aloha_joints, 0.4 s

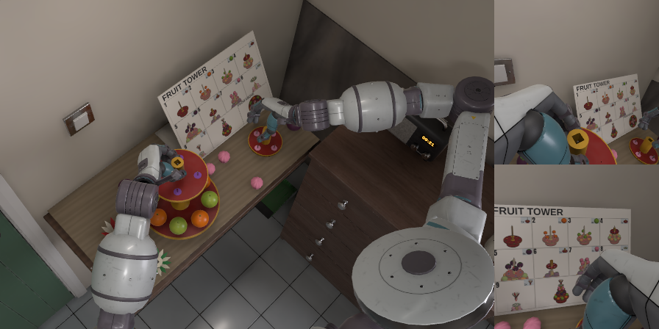R joints 119 69 -108 119 -132 52 -78, 716 -278 175, 18 40 -90, 90 -43 -1, 56, tips 21 20 153, 30 97 155, 6 96 155. L joints 82 44 -44 109 77 -68 52, 719 59 331, -15 -59 -79, -97 25 1, 26, tips 22 -34 153, 31 -80 154, 6 -81 154. Torso joints 489. Base. Camera 193 463 1577, 28 -39 -88, -70 -71 9
[1.440, 0.774, -0.776, 1.910, 1.340, -1.185, 0.911, 0.22, 0.022, -0.034, 0.153, 0.031, -0.080, 0.154, 0.006, -0.081, 0.154, 2.073, 1.198, -1.892, 2.083, -2.307, 0.908, -1.359, 0.47, 0.021, 0.020, 0.153, 0.030, 0.097, 0.155, 0.006, 0.096, 0.155, 0.489, 0.000, 0.000, 0.000]

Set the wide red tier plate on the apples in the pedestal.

[1.350, 0.788, -0.804, 1.912, 1.291, -1.103, 0.878, 0.09, 0.025, -0.058, 0.146, 0.030, -0.064, 0.150, 0.006, -0.074, 0.151, 2.069, 1.196, -1.894, 2.080, -2.310, 0.905, -1.357, 0.47, 0.021, 0.020, 0.153, 0.030, 0.097, 0.155, 0.006, 0.096, 0.155, 0.490, 0.000, 0.000, 0.000]
